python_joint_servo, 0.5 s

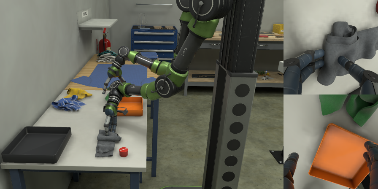R joints 22 0 107 31 -81 130, 490 -328 113, 0 1 -100, -86 -50 0, 126, tips 0 -75 145, 12 74 147, -12 74 146. L joints -41 19 60 -56 -108 -66, 485 47 23, 10 37 -92, 22 89 39, 26, tips 0 23 145, 12 -21 146, -12 -20 147. Torso joints 708. Base. Camera 319 1194 686, 0 -93 -37, -100 -1 1
right.servo_j([0.391, -0.004, 1.865, 0.548, -1.414, 2.265])
right.gripper.move(0.126)
right.move_thumb(0.000, -0.075, 0.145)
right.move_index(0.012, 0.074, 0.147)
right.move_middle(-0.012, 0.074, 0.146)
left.servo_j([-0.718, 0.331, 1.040, -0.983, -1.877, -1.156])
left.gripper.move(0.026)
left.move_thumb(0.000, 0.023, 0.145)
left.move_index(0.012, -0.021, 0.146)
left.move_middle(-0.012, -0.020, 0.147)
torso.move(0.708)
base.move(0.000, 0.000, 0.000)

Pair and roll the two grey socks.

left.servo_j([-0.724, 0.350, 0.984, -1.017, -1.884, -1.138])
left.gripper.move(0.000)
left.move_thumb(0.000, 0.014, 0.146)
left.move_index(0.012, -0.013, 0.146)
left.move_middle(-0.012, -0.010, 0.147)
